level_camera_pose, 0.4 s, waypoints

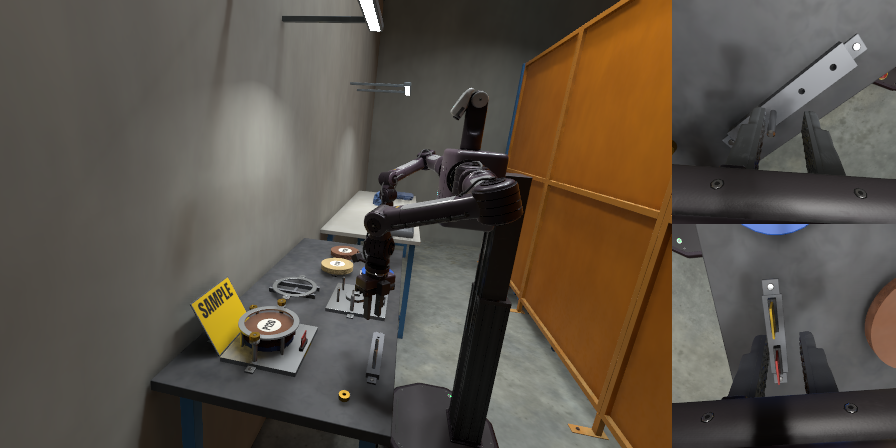R 269 468 1599, 0 100 0, -98 0 20, 25. L 141 494 886, 0 100 0, 84 0 55, 30. Base. Camera 624, 2 25 97, 100 -7 0
R567617650500600500402500520025 L535624472500600500584500555030 B500500500

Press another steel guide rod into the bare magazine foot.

L539629460500600500583500555030
